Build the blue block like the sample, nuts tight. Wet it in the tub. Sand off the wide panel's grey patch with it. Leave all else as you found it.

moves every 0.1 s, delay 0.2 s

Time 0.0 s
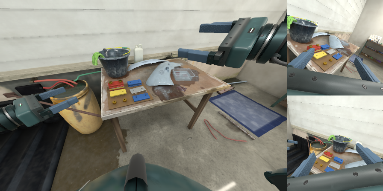C540 R533513328429507570563461568110e625559271 L433556320561507579579490440110e404606225

hold
B505499501
B516497503
B532494506
B545491508
B553490509
B554490510
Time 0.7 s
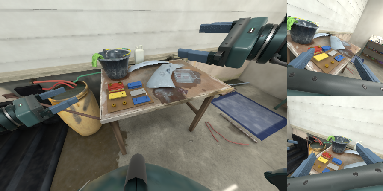C540 R533512334429507570563461568110e624559278 L432555326560507579580490440110e403606231

B549491509
B538492507
B524495504
hold
hold
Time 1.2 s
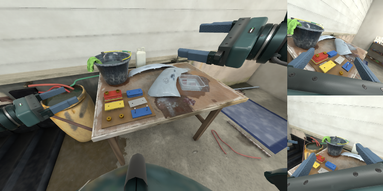C540 R532513331429508570563462567110e623559274 L431556323561507579579490440110e401606228

hold
hold
hold
hold
L503505504499502502460
L508511509498506504460
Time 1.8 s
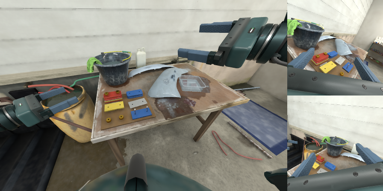C540 R532513328430507571563461567110e623559271 L431556321561507579579490439110e401606226

L514519517496511508464
L520527524495515512500
L524534529493518515500
L526537530492519516500e486483545
L525538530493519516500
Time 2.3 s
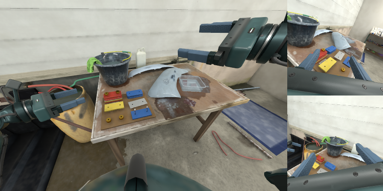C540 R532513329430507571563461567110e623559271 L438565330573521565567497426072e393601238

L525538531493520516500
L523536529493519515500
L520532525493517513500
L515523518495512510500
L509514512497507507500
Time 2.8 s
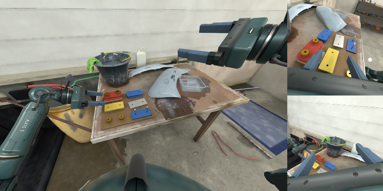C540 R534514329429507570563461568110e625560272 L453586345580550533538501407068e397593263

L504506506499503503500
L501502502500501501500
hold
hold
L504506500
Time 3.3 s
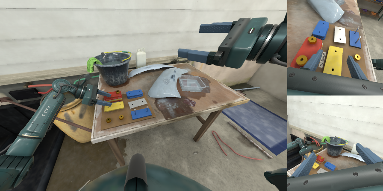C540 R535514327429507570563461567110e627560270 L459592347579557523528500404068e401591267

L507513500
L509520499500501500500
L508521499
L505519500e507509496
L501515500
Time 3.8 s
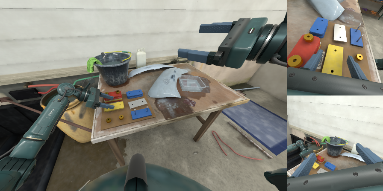C540 R535514327429507570563461568110e627560270 L462599347579557522527500404068e402594266

L500509500
hold
hold
L500500500500500500494
hold
hold
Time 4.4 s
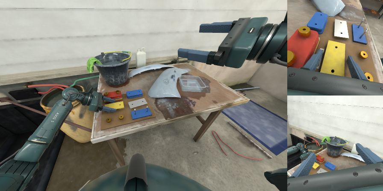C540 R532513329430507571563461567110e623559271 L459602349579557522527500404068e400595268

L500499500500500500494
hold
L500500500500500500494
hold
hold
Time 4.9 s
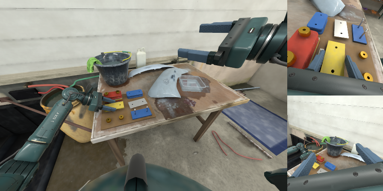C540 R532513329430507571563461567110e623559271 L459602349579557522527500404054e400595268

L500500500500500500494
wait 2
L500492500
L501481500
L505470499
L512465497
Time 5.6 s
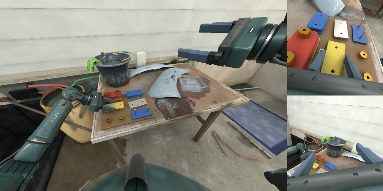C540 R532513329430507571563461567110e623559271 L459599349579557522527500404053e399594269

L527474492
L543487488e515506508
L552497486e521511506
L554501485e522511506
L554502484e523510506
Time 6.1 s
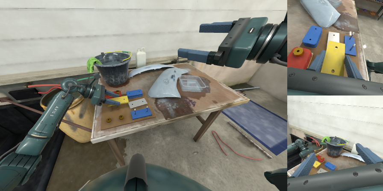C540 R532513329430507571563461567110e623559271 L472587345579557522527500404053e404594273

L551502485e524509507
L538501489e520506505
L525501492
L512500496
hold
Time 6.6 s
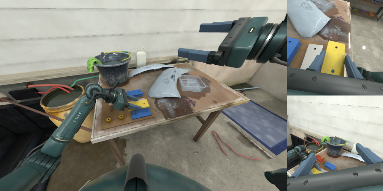C540 R534513328429507570563462568110e626559272 L500587338579557523528500404053e418597275

L500500500
hold
hold
L498502500
L497503500
L498505500500499500500
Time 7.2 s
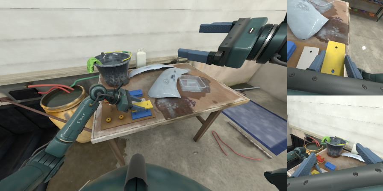C540 R535514327429507570563461568110e627560270 L502589335579557523527500404053e419599273

L500506500
L501506501
L501505502
L500504501
L499503499
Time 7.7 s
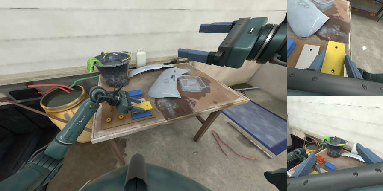C540 R534514329429507570563461568110e625560272 L500591337579557524529500404053e417599274

L499505499
L500506500
hold
L500502500
hold
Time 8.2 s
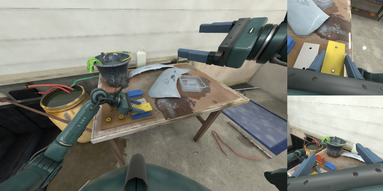C540 R534514329429507570563461568110e625560272 L500594337579557524529500404053e417600272

L500500500
L500500500
L500506500
L500513500
L500516500
L500515500
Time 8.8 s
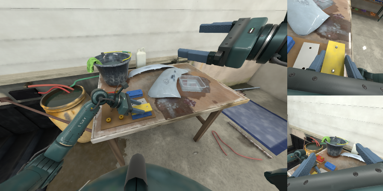C540 R535514327429507570563461568110e627560270 L502596335579557523528500404053e418601270

L500511500
L500506500
hold
hold
hold
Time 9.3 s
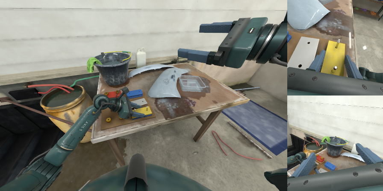C540 R534514329429507570563461568110e625560272 L500601337579557524529500404053e416602269

L500500500500500501513
hold
hold
hold
L499495500
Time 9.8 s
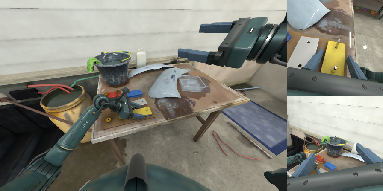C540 R535514327429507570563461568110e627560270 L502602336578558523528501404066e418602268

L497487499
L494478503
L491472511500498499503
L489476524500496499500e503489517
L486488537500494500500e507490518
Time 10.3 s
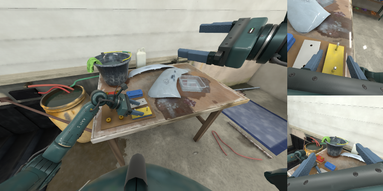C540 R534514329429507570563461568110e625560272 L498593339578557525530501405068e415599273

L488498540499493500500
L490501531499495500500
L495501518500497500500
L498500508
hold
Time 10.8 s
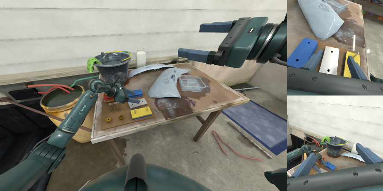C540 R534513328429507570563461568110e626559272 L493589355576558531538500407069e419593280

hold
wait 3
L500501499
hold
hold
hold
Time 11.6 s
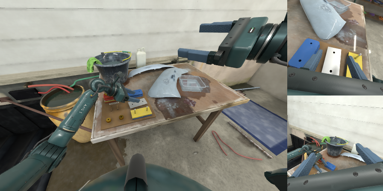C540 R534513328429507570563461568110e626559272 L493590356576558531538500408069e419594280

L502507501
L504514502
L505520502
L504522502
L503520501
L501515500
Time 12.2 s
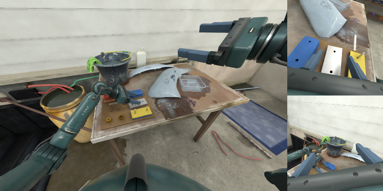C540 R534513328429507570563461568110e626559272 L495596356576558531538500408069e420596278

L500508499500501500500
L500503500
hold
L500500500500500500471
hold
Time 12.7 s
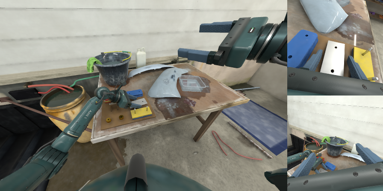C540 R532513329430507571563461567110e623559271 L493602357576557530537500407069e417597278

hold
hold
hold
hold
L500493500
L501486500
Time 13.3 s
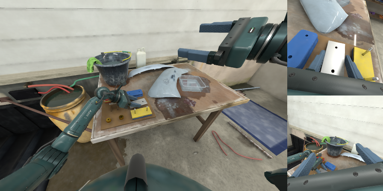C540 R532513329430507571563461567110e623559271 L493602357576557530537500407054e417597278

L501475499
L502468496e501492509
L505471486500502500500
L509480474500504500500
L511491465500506500500
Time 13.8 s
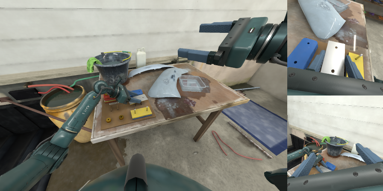C540 R532513329430507571563462567110e623559271 L494590354576558529536500407054e417594282

L511499463500506499500
L509502470500505499500
L506501481500503500500
L503500491
L501500498500501500500
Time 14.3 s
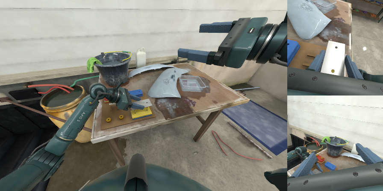C540 R534514329429507570563461568110e625560272 L500588338578557524529500404054e417598276

hold
hold
L500499500
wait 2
L500499500
hold
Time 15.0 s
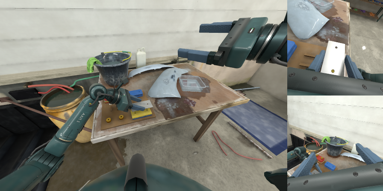C540 R534514329429507570563461568110e625560272 L501588337579557523528500404054e417598276

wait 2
L499503500
L498506500499500501500
L498508500
L499507500
L500506498
L499504497e502505495
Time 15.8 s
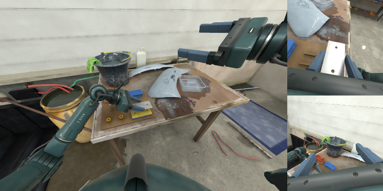C540 R534514329429507570563461568110e625560272 L500591337578558523528500404054e416598275

L499503499e502504496
L500504501
L501506501
L501506500
L500504500
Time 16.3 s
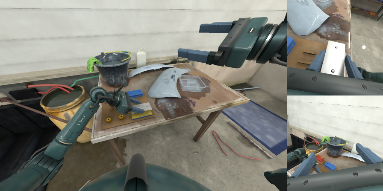C540 R534514329429507570563461568110e625560272 L500593337578558523528500404054e417600273

hold
hold
hold
L500504500
L500508500
L500511500
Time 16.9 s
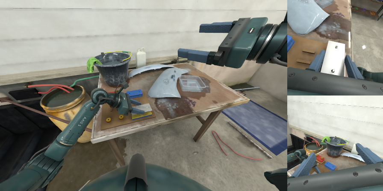C540 R534514329429507570563461568110e625560272 L500594337578558523528500404054e417600272

L499510500
L499507500
L500504500
L501502500
hold
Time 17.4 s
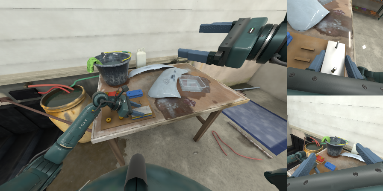C540 R535514327429507570563461568110e627560270 L502600335578558522528500404054e418602269

hold
hold
L500500500500500500512
hold
hold
hold
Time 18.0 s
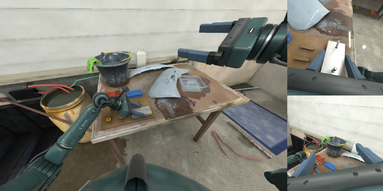C540 R534514329429507570563461568110e625560272 L500600337578558523528500404060e417601270

L499496499
L497488499
L495480504
L492474513500500501500
L490478527499500502503
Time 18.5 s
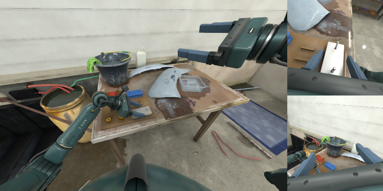C540 R535514327429507570563461568110e627560270 L501597335578558522528500404066e417600271

L489490541499500504500
L490500550499500505500e514478531
L490503554499500505500e518476531
L490503553499499505500e519472530
L489503552499499505500e519468529
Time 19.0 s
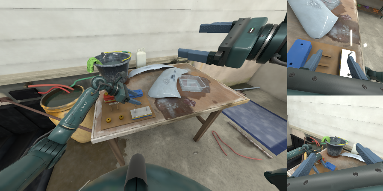C540 R534514329429507570563461568110e625560272 L494590356574563521528500404069e421588288

L491503544499499505500
L494502530
L497501517500500502500
L498501508
L500501502
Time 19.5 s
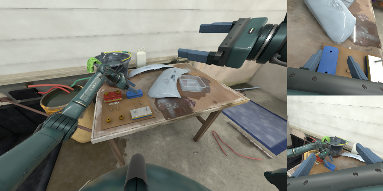C540 R535514327429507570563461567110e627560270 L492592376570569520528499404069e430575297

hold
hold
hold
L502506501
L505512502
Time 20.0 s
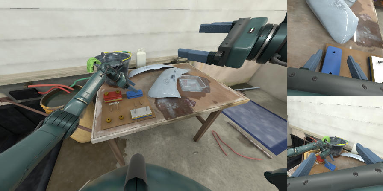C540 R534514329429507570563461568110e625560272 L490591379569570520528500404069e429574299

L506517502
L504519502
L502517501
L501514500
L501507500
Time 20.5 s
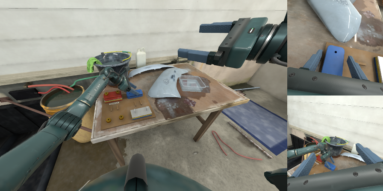C540 R535514327429507570563461568110e627560270 L494600378569570520528500404069e433577297

hold
L500500500
L499500500500500500471
hold
hold
hold
